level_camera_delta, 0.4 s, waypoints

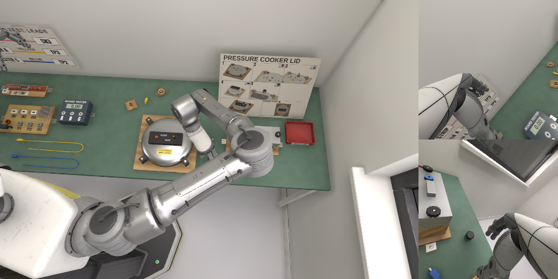R -21 960 342, -1 100 0, 56 1 -83, 68, tips 12 9 134, 25 93 135, 7 93 135, -11 44 71. L -726 725 627, 0 100 0, -33 0 -95, 104, tips 9 10 133, 25 -112 135, 7 -113 135, -11 -113 131. Base. Camera 1084, -1 93 37, 100 1 0

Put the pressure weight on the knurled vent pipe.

R565537472499473499501t500499500i500500500m500500500r500500499 L501500499500500500500 B500500500
